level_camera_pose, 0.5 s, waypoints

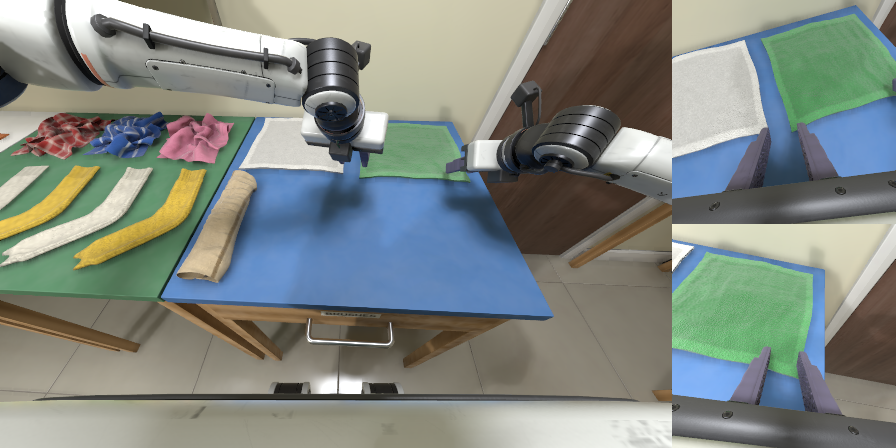R 296 342 441, 0 71 70, 100 -1 0, 39. L 39 305 424, 17 80 58, 97 -3 -25, 40. Base. Head 0 52. Camera 1180, 0 78 62, 100 0 0
R574586360500571570600499500039 L510576356517580558597497475040 B500500500 E500500

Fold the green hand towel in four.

R574588362 L523586366518571568597499475037 E501500
